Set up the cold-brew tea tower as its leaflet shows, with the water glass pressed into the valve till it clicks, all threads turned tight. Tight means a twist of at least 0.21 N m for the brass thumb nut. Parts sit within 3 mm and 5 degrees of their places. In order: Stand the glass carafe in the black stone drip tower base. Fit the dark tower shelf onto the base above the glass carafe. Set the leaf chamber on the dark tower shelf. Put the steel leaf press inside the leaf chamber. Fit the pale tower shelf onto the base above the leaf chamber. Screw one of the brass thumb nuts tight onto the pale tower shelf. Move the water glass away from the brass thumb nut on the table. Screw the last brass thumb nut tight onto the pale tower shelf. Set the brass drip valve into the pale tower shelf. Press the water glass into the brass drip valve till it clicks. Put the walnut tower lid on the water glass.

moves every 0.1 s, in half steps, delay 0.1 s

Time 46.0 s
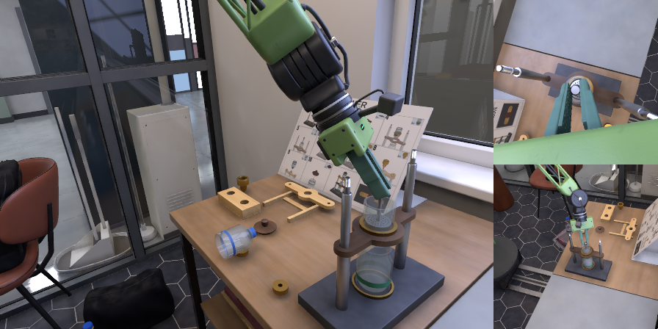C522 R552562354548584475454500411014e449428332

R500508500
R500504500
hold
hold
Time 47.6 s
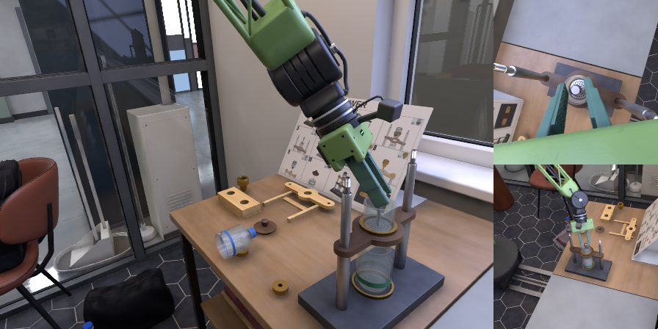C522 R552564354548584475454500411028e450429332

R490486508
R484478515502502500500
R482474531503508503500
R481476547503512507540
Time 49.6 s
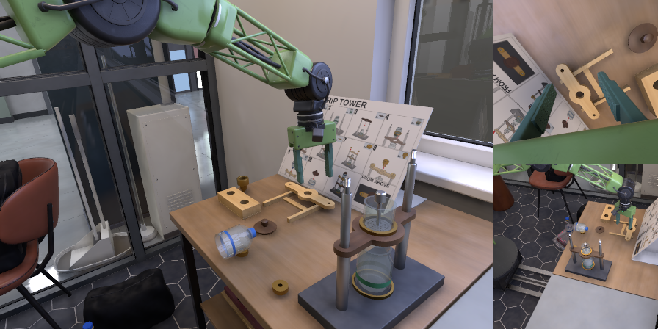C522 R539589433505599491403503477071e452482370

R494544568513522505500
R496532551511516505500
R499518529508510502500
R501508515
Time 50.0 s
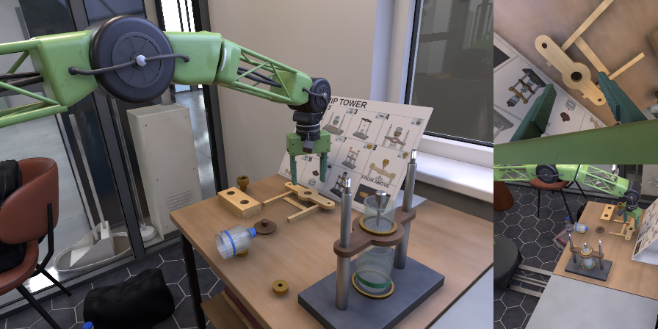C522 R538598446500600499400500492071e452503375

R501502506502502500500
hold
hold
hold
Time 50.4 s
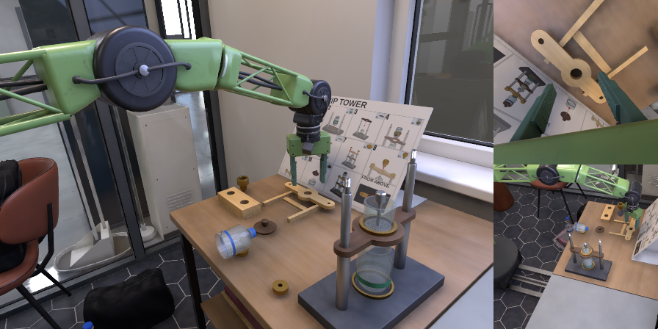C522 R538599448500600500400500494071e452506375

R499506498
R499512498
R499526498
R499540496
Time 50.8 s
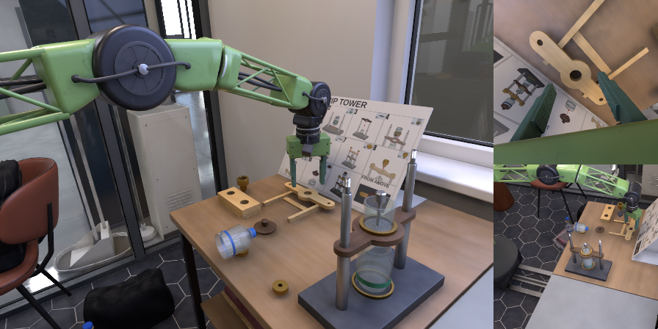C522 R538601447500600500400500494071e452506375

R499542496
R499534498
R500522500
R500510500
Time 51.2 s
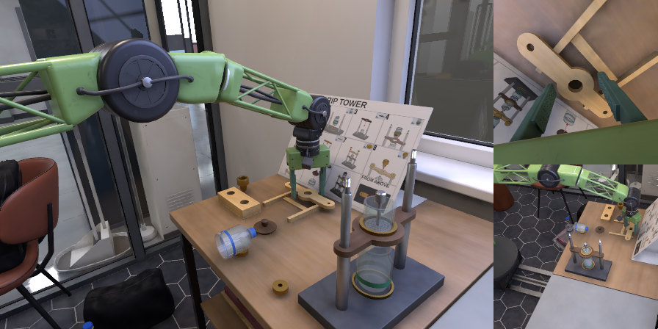C522 R537609447500600500400500494071e453511375

hold
hold
R500500502498500500476
hold
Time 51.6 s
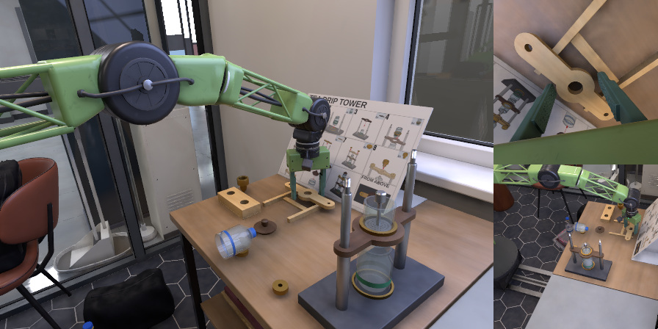C522 R537610447500600500400500494071e453512375

hold
hold
hold
hold
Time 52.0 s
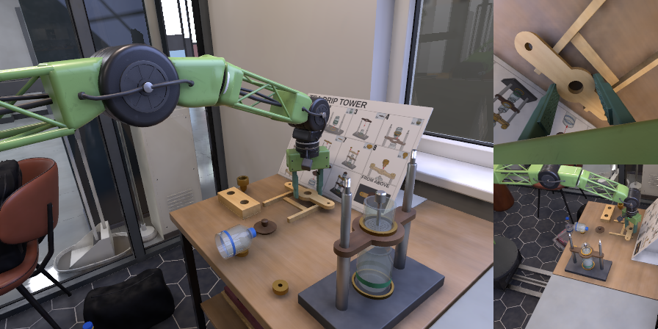C522 R537610447500600500400500494057e453513376

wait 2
R500496500
R500492498
R499480496500498500500
R498468489500496500500
